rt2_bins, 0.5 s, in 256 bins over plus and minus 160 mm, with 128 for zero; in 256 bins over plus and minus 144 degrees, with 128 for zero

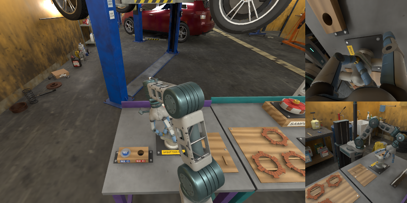R 512 82 963, -35 -21 -91, 51 -86 0, 6, tips 0 -13 157, 104 0 153, 0 12 157, -103 0 154. Base. Camera 26 159 1558, 79 -3 -61, -4 -100 0

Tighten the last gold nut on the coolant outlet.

0 128 128 128 128 128 128 255 128 106 142 128 128 128 128 159 153 127 128 128 128 128 128
